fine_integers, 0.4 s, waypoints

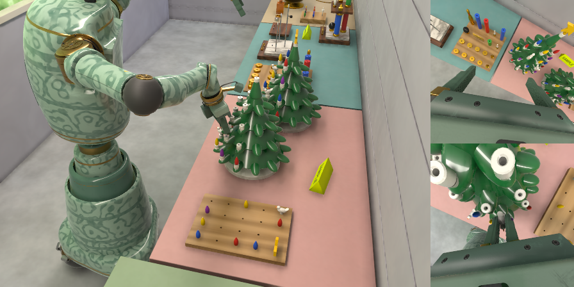R 495 -224 175, 30 10 -95, 31 -95 0, 13. L 599 278 404, 50 -4 -87, -6 -100 1, 110. Base. Camera 399 -1304 901, 5 81 -59, 100 -6 -1
49501,-22411,17452,-30100,-4854,-4831,1333,59885,27834,40382,30109,-886,8048,11000,0,0,0

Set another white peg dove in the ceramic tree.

49647,-22417,16971,-30101,-4850,-4830,711,59892,27832,40385,30107,-885,8049,11000,-1,5,0
